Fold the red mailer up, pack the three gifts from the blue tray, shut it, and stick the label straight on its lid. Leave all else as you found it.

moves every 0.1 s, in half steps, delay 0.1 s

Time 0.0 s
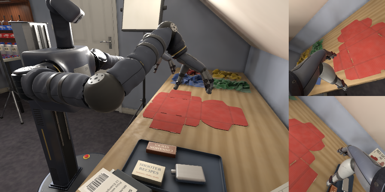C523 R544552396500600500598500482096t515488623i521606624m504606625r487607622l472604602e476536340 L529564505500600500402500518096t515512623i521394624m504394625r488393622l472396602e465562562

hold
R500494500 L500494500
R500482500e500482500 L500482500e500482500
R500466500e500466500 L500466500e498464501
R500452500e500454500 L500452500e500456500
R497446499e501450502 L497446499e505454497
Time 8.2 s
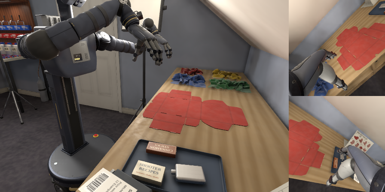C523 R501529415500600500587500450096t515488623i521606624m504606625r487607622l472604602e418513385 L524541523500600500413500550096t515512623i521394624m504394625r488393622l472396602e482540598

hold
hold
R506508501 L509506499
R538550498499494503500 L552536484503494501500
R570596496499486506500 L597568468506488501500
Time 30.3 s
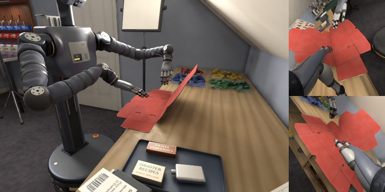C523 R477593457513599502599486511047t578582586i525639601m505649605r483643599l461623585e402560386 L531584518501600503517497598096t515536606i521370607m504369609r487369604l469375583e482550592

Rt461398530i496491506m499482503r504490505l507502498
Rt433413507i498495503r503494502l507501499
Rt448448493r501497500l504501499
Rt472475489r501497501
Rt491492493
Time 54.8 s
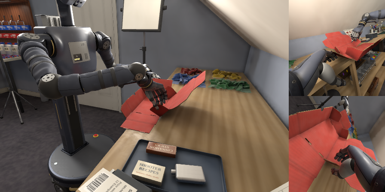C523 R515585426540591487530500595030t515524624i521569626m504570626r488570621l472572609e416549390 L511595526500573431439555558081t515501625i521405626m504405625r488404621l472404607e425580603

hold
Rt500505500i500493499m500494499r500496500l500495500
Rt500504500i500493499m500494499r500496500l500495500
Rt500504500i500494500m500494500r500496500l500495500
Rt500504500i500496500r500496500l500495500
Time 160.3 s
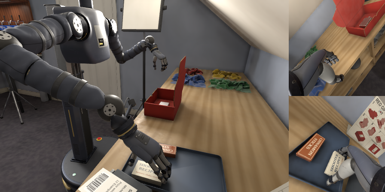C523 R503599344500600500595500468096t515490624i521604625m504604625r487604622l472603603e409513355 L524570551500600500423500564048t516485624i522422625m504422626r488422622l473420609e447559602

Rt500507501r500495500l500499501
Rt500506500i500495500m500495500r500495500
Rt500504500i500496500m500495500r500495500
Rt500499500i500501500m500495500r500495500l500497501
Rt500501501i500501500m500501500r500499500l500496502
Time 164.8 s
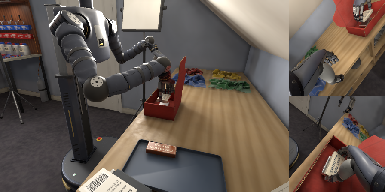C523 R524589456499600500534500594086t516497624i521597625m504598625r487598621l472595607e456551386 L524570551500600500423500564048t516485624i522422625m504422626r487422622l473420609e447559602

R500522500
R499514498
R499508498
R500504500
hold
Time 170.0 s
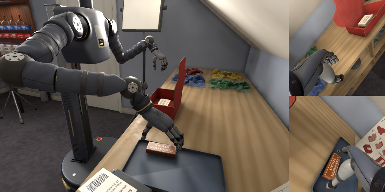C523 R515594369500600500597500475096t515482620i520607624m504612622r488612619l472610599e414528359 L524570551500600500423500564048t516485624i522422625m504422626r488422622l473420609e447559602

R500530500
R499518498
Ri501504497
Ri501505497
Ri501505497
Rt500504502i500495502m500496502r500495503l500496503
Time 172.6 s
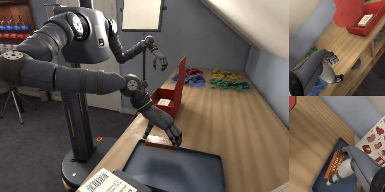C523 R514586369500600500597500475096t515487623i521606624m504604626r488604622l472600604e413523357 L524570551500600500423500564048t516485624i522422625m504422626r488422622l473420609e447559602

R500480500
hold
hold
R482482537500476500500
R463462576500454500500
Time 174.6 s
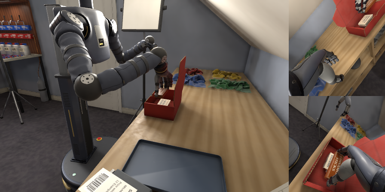C523 R522578454500600500533500594096t515487623i522606624m504604625r488604622l472600604e456547382 L524570551500600500423500564048t516485624i522422625m504422626r488422622l473420609e447559602

R516542523
R507540507
R504538502
R501530502
R501520502
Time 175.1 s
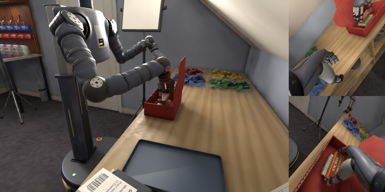C523 R524588456500600500534500594096t515487623i522606624m504604625r488604622l472600604e456551386 L524570551500600500423500564048t516485624i522422625m504422626r488422622l473420609e447559602

R500512500t501514504i499494502r500498500
R499510498
hold
hold
Rt499513504r500497501
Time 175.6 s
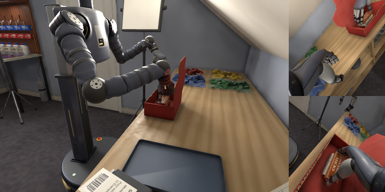C523 R524590456500600500534500594096t516487623i521605624m504604625r488604622l472600604e455552386 L524570551500600500423500564048t516485624i522422625m504422626r488422622l473420609e447559602

hold
Rt499510503i499496501m500496501
R500500500t500504501i500499500m500499500r500499500
Rt501500500i500501500m500501500r500501500l500501499
Rt500499500i500503499m500503500r500503499l500502498
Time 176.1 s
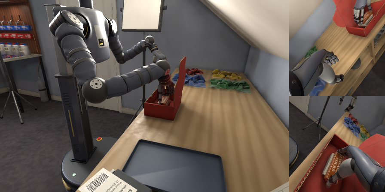C523 R524590456500600500534500594096t515485621i521605625m504604626r488603622l472600604e455552386 L524570551500600500423500564048t516485624i522422625m504422626r487422622l473420609e447559602

Rt501498500i500507497m500504499r500505499l500504498
Rt500496499i500508496m500505498r500505498l500505497
Rt500497498i500504498m500505497r500505498l500504498
Rt499499499l500502498
Rt499501500r500502499l500504497
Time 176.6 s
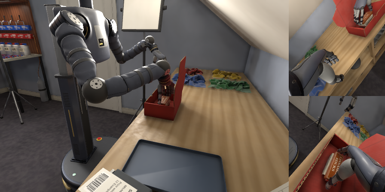C523 R524590456500600500534500594096t516481620i521607623m503610623r488610620l472605602e455552386 L524570551500600500423500564048t516485624i522422625m504422626r488422622l473420609e447559602

hold
Rt500501500
hold
hold
hold
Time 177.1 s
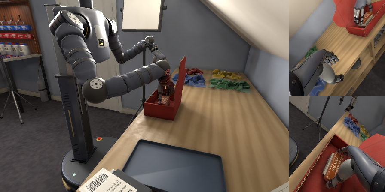C523 R524590456500600500534500594096t515483620i521607624m503611623r488611619l473605602e455552386 L524570551500600500423500564048t516485624i522422625m504422626r487422622l473420609e447559602

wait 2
R498468501l499504498
R494438499
R485422493500510500500
R473424485500522500500
R455424470500538500500
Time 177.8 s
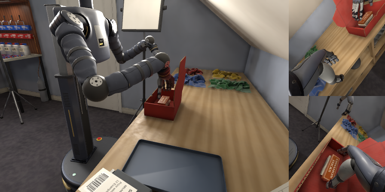C523 R522577455500600500539500592096t515483620i521607624m503611623r488611619l472609599e455547382 L524570551500600500423500564048t516485624i522422625m504422626r487422622l473420609e447559602

R446430460500548500500
R462456473501534502500
R486484490501514502500
hold
hold
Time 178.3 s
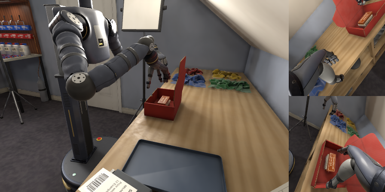C523 R513565449500600500561499579096t515483620i521607624m503611623r488611619l472609599e448544375 L524570551500600500423500564048t516485624i522422625m504422626r488422622l473420609e447559602

hold
hold
hold
R500500500
hold
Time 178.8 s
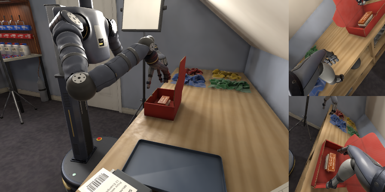C523 R513565449500600500561500579096t515483620i521607624m503611623r488611619l472609599e448544375 L524570551500600500423500564048t516485624i522422625m504422626r488422622l473420609e447559602

hold
R499500498 B500500498
B499500488
B497500471
L501500497 B495500455
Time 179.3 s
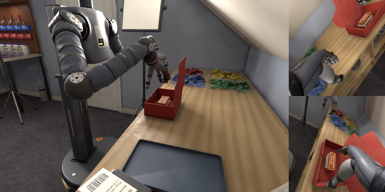C523 R511566445500600500564500577096t515483620i521607624m503611623r488611619l472609599e443544373 L526570547500600500426500567048t516485624i522422625m504422626r487422622l473420609e450559601

R498500497 B495500450
L498498497 B496500455
B497500469
hold
R502498503 L501500504
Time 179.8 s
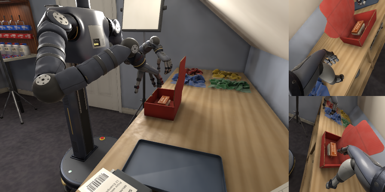C523 R501565432500600500574499567096t515483620i521607624m503611623r488611619l472609599e424544370 L529570530500600500435500576048t516485624i522422625m504422626r487422622l473420609e462559595

hold
hold
hold
hold
hold
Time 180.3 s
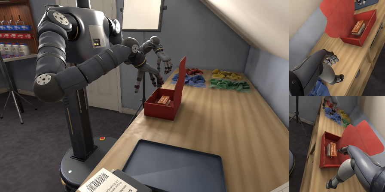C523 R502565432500600500574500568096t515483620i521607624m503611623r488611619l472609599e425544370 L529570531500600500435500576048t516485624i522422625m504422626r488422622l473420609e462559595

hold
hold
Lt499504501i499495502m500497500r500499500
Lt499513501i499488502m500489501r500493501l500497500
Lt500522500i500479500m500480501r500485501l500490499
Lt500522498i500480498m500476500r500480500l500484497
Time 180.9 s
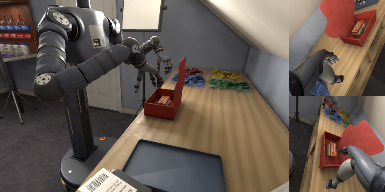C523 R502565432500600500574500568096t515483620i521607624m503611623r488611619l472609599e425544370 L529570531500600500435500576064t515493626i521413627m504415627r487418623l473418609e462559595

Lt500515497i500485497m500482498r500479499l499480493
Lr500485498
Lm500497499r500492499l500492496
hold
hold
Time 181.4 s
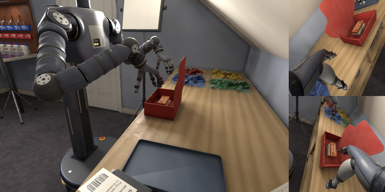C523 R502565432500600500574500568096t515483620i521607623m503611623r488611619l472609599e425544370 L529570531500600500435500576096t515512623i521394624m504393625r487393622l472395602e462559595

Rt500501501i500503499m501500501
Rt500502501i500501499m501498501r500499500l500499500
Rt500504502i500499500m500496502r500498501l500498501
Rt500504502i500497501m500496502r500496502l500497502
Rl500497503
Rl500496503
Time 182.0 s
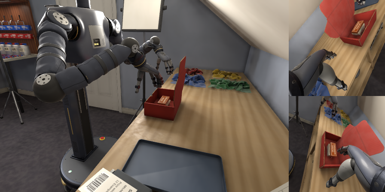C523 R502565432500600500574500568096t515487623i521606624m504607625r488608621l472606601e425544370 L529570531500600500435500576096t515512623i521394624m504394625r487393622l472395602e462559595

Rl500498501
hold
R497488485500508500500
R487448439502530496500
R479414405503548493500
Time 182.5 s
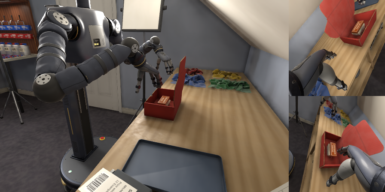C523 R501563430500600500577499564096t515488623i521606624m504607625r488607621l473601604e422541367 L530570531500600500435500576096t515512623i521394624m504394625r487393622l472395602e462559595

R477404421506550491500
R495410465507544485500
R530416518508534480500
R563422564509528474500
R591438593509524467500
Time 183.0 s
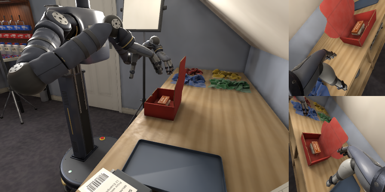C523 R503539420515599505594484529096t515487623i521606624m504607625r488607621l473601604e424536365 L529569531500600500435500576096t515512623i521394624m504394625r487393622l472395602e462559595

R599458599507524461500
R593484586506528452500e581548573
R584506569504532446500e544562574
R576520557503532444500
R571526551499532445500
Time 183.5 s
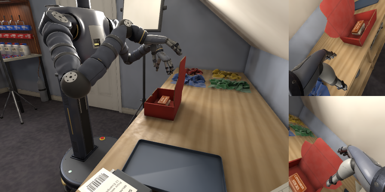C523 R528532442554584502584446503096t515487623i521606624m504607625r488607621l473601604e444550385 L529570531500600500435500576096t515512623i521394624m504394625r487393622l472395602e462559595

R565530545495532447500
R553534539494528456500
R536540528495520467500e492542559
R517544515495510482500
R502542503
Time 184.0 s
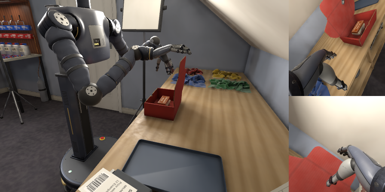C523 R543541451580557483556418488096t515487623i521606624m504607625r488607621l473601604e443564403 L529570531500600500435500576096t515512623i521394624m504394625r487393622l472395602e462559595

R497538499
R491532501
R477522509
R466520514
R461520514i501495502l499502499
